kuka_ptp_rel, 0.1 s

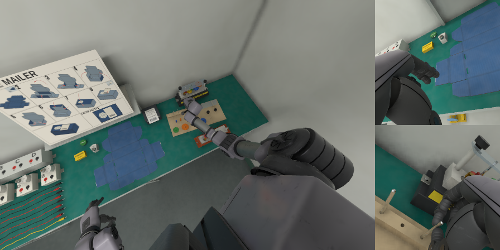R joints 9 9 65 -17 -39 40, 524 -399 856, 6 -3 -100, 87 -48 7, 0, tips 15 37 109, 21 52 110, 5 43 74, -11 40 66, -27 38 59. L joints -20 24 124 14 -66 14, 381 347 1005, 0 0 -100, -100 0 0, 96, tips 15 12 123, 26 -105 124, 5 -106 125, -16 -106 122, -40 -102 103. Torso joints 640. Base. Camera 197 -42 1727, 24 -27 -93, -74 -67 0

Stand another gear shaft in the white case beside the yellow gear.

R: GRIP(0.2)
